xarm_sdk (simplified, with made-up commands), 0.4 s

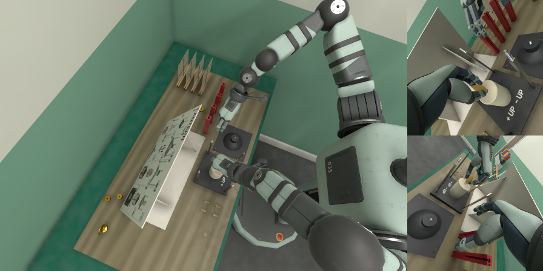R 440 -209 161, 0 -1 -100, 48 88 0, 78, tips 13 -6 104, 20 84 105, 6 85 105, -8 34 55. L 441 -33 135, 1 -2 -100, -83 56 -2, 11, tips 14 -28 105, 20 -51 105, 5 -51 105, -8 -36 47. Base. Camera 540 168 880, -2 -39 -92, -99 -14 8
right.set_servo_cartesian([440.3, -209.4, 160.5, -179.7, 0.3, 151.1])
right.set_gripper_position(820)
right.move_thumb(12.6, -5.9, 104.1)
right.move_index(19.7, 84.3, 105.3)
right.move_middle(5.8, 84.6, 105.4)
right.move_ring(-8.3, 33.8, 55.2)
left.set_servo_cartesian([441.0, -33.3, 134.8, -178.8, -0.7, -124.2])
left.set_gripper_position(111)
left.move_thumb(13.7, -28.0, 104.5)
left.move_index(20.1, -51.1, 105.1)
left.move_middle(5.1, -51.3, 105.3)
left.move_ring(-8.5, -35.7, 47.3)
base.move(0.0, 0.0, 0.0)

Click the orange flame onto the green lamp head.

right.set_servo_cartesian([440.4, -209.4, 160.5, -179.7, 0.3, 151.1])
right.set_gripper_position(824)
right.move_thumb(12.6, -6.8, 104.3)
right.move_index(20.1, 84.0, 105.2)
right.move_middle(5.8, 84.8, 105.4)
right.move_ring(-8.3, 34.0, 55.1)
left.set_servo_cartesian([441.2, -33.0, 133.8, -178.9, -0.7, -124.2])
left.set_gripper_position(0)
left.move_thumb(14.8, -43.8, 98.9)
left.move_index(18.3, -42.7, 102.3)
left.move_middle(5.1, -43.1, 101.3)
left.move_ring(-8.5, -36.2, 46.8)
base.move(0.0, 0.1, 0.0)
